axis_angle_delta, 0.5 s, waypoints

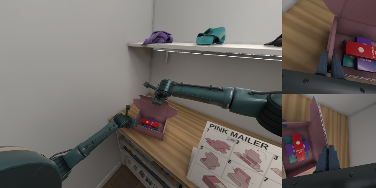R 617 103 261, 65 29 -71, 75 -7 66, 4. L 569 237 62, 71 -6 -70, -9 -100 0, 9. Base. Head 19 31. Camera 114 29 591, 81 28 -51, 32 -95 0

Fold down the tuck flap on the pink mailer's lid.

right position: 0.4 0.0 -1.9; rotation: -0.09 -1.00 0.01 19.1; gripper: 0.4
left position: 0.0 0.0 -0.1; gripper: 0.0
base: 0.0 0.0 0.0
